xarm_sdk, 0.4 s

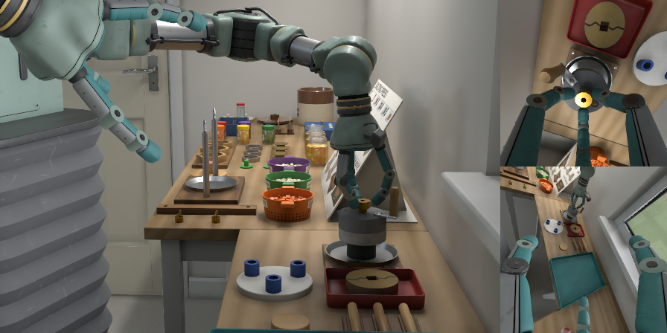R 455 -126 1199, 27 81 -51, 96 -27 8, 142, tips 0 -82 147, 71 41 147, -71 41 147. L 509 430 945, 12 -1 -99, -31 -95 -3, 31, tips 0 24 146, 21 -12 146, -21 -12 147. Base. Camera 881 -715 1277, -45 87 -22, 89 46 -1
right.set_servo_cartesian([455.1, -126.1, 1199.0, 171.5, -58.7, 81.7])
right.set_gripper_position(850)
right.move_thumb(0.0, -81.8, 146.7)
right.move_index(70.7, 40.8, 146.7)
right.move_middle(-70.7, 40.8, 146.7)
left.set_servo_cartesian([509.5, 429.9, 944.6, -178.5, -7.0, -18.0])
left.set_gripper_position(188)
left.move_thumb(0.0, 23.6, 146.2)
left.move_index(20.5, -11.7, 146.4)
left.move_middle(-20.5, -12.5, 146.8)
base.move(0.0, 0.0, 0.0)

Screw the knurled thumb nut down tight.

right.set_servo_cartesian([454.9, -126.2, 1199.2, 171.3, -58.7, 81.8])
left.set_servo_cartesian([509.0, 429.6, 944.9, -185.4, -4.8, 42.6])
left.set_gripper_position(199)
left.move_thumb(0.0, 24.2, 146.2)
left.move_index(21.5, -12.1, 146.5)
left.move_middle(-20.7, -12.5, 146.8)
base.move(0.1, 0.0, 0.0)
